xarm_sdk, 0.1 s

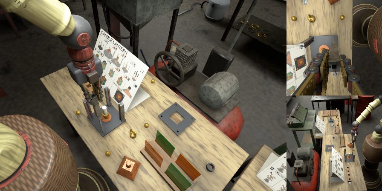R 363 -56 319, 1 0 -100, -98 19 -1, 21. Camera 139 -424 863, 51 34 -79, 61 -79 6
arm.set_servo_cartesian([363.1, -55.6, 318.7, -179.5, 0.2, -101.0])
arm.set_gripper_position(133)

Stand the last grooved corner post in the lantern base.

arm.set_servo_cartesian([363.0, -55.5, 314.3, -179.5, 0.2, -101.0])
arm.set_gripper_position(77)
